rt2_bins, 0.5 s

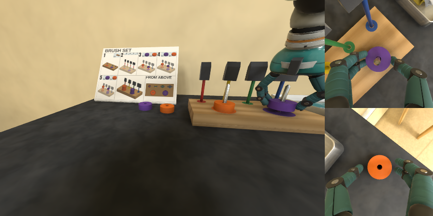R 279 -837 26, 24 -35 -90, -83 -56 -1, 73, tips 0 -45 146, 12 44 147, -12 44 147. L 482 -336 72, 27 -32 -91, -81 -59 -4, 48, tips 0 32 145, 12 -33 146, -12 -33 147. Base. Head 0 20. Camera 193 0 159, 94 0 -34, 0 -100 0

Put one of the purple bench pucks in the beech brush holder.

0 128 128 124 128 128 128 108 128 128 128 128 128 128 128 128 128 128 128 128 128 128 128 188 128 128 128 128 128 128 128 128 128 128 128 128 128 128
